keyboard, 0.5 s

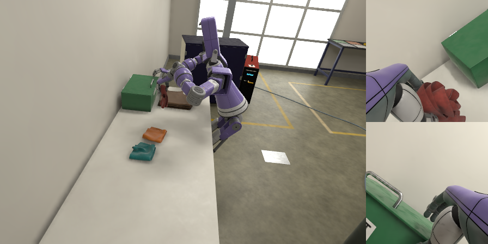R -168 827 1982, -70 68 -22, -65 -73 -20, 50, tips 15 15 125, 21 79 125, 4 79 125, -12 80 122. L -86 728 1499, 0 100 0, 100 0 -5, 13, tips 15 -26 125, 22 -55 125, 3 -53 126, -13 -49 122. Base. Camera 991, 5 54 84, 100 -9 0

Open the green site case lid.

R> a1 thumb -1 0 -1 L> x13
